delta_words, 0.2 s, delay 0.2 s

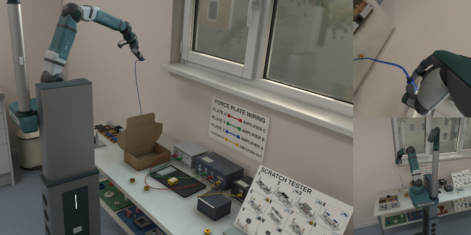R -182 451 2123, 62 78 -12, -16 27 95, 2, tips 18 34 106, 19 58 108, 7 45 63. Base. Camera 1012, 2 36 93, 100 -6 0

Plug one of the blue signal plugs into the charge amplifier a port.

R left 31 up 74 near 35 tipaway 0 close 2t500507496i501491495m500499501 B500500500
